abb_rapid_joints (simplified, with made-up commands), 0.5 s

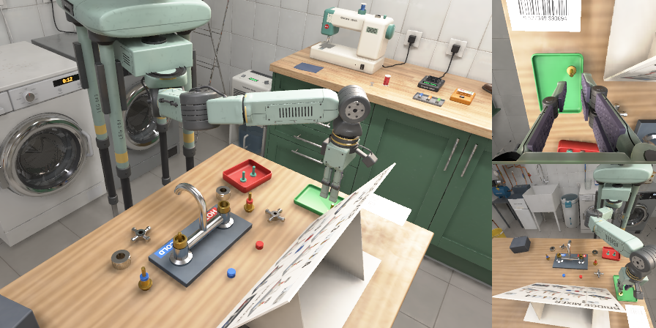R joints 18 110 -89 64 -73 100 30, 821 169 83, 0 -1 -100, 31 -95 1, 22. Torso joints 599. Base. Camera 1291 -498 681, -65 52 -56, 59 80 6
MoveAbsJ [17.8,109.9,-89.0,64.3,-72.9,99.6,30.2], v10, fine, tool0;
g_MoveTo 21.9;
Set_torso [598.9];
Set_base [0.0,0.0,0.0];

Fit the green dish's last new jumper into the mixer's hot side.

MoveAbsJ [17.6,109.2,-89.3,64.8,-73.4,98.5,30.8], v20, fine, tool0;
Set_base [-0.1,-0.1,0.0];
